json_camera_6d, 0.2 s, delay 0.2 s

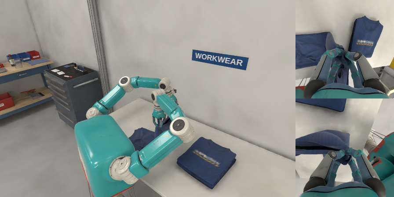R 76 168 1148, 6 87 49, -98 15 -14, 2, tips 0 -5 124, 7 0 123, 0 10 124, -13 0 123. L 189 83 1291, 36 84 40, 92 -40 2, 6, tips 0 5 123, 11 0 123, 0 -15 120, -6 0 123. Base. Camera 1014, -4 -88 -48
{"right": {"position": [0.076, 0.168, 1.148], "rotation": [0.191, 0.475, -0.859, -0.980, 0.149, -0.135], "gripper": 0.002, "thumb": [0.000, -0.005, 0.124], "index": [0.007, 0.000, 0.123], "middle": [0.000, 0.010, 0.124], "ring": [-0.013, 0.000, 0.123]}, "left": {"position": [0.189, 0.083, 1.291], "rotation": [-0.171, -0.361, 0.917, 0.918, -0.396, 0.015], "gripper": 0.006, "thumb": [0.000, 0.005, 0.123], "index": [0.011, 0.000, 0.123], "middle": [0.000, -0.015, 0.120], "ring": [-0.006, 0.000, 0.123]}, "base": [0.000, 0.000, 0.000]}

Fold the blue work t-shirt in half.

{"right": {"position": [0.039, 0.176, 1.180], "rotation": [0.190, 0.473, -0.860, -0.981, 0.132, -0.145], "gripper": 0.000, "thumb": [0.000, 0.019, 0.105], "index": [-0.023, 0.000, 0.097], "middle": [0.000, -0.026, 0.095], "ring": [0.019, 0.000, 0.098]}, "left": {"position": [0.152, 0.091, 1.326], "rotation": [-0.183, -0.382, 0.906, 0.950, -0.306, 0.063], "gripper": 0.000, "thumb": [0.000, -0.018, 0.106], "index": [-0.022, 0.000, 0.097], "middle": [0.000, 0.012, 0.103], "ring": [0.024, 0.000, 0.097]}, "base": [0.000, 0.000, 0.001]}
